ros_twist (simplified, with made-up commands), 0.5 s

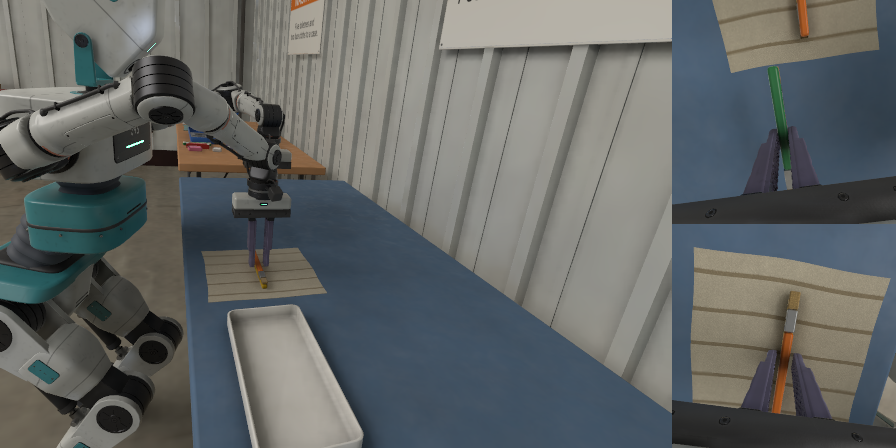R 456 -76 29, 0 0 -100, -96 -29 0, 22. L 441 161 91, 0 0 -100, -96 -28 0, 13. Base. Camera 547 -992 465, 9 94 -33, 99 -5 11

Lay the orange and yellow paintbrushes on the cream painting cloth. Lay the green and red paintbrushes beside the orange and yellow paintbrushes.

right_twist: {linear: {x: -0.040, y: -0.126, z: 0.116}, angular: {x: 0.00, y: 0.00, z: 0.00}}
right_gripper: {position: 0.022}
left_twist: {linear: {x: -0.011, y: -0.167, z: -0.013}, angular: {x: 0.00, y: 0.00, z: 0.00}}
left_gripper: {position: 0.000}
cmd_vel: {linear: {x: 0.000, y: 0.000}, angular: {z: 0.000}}
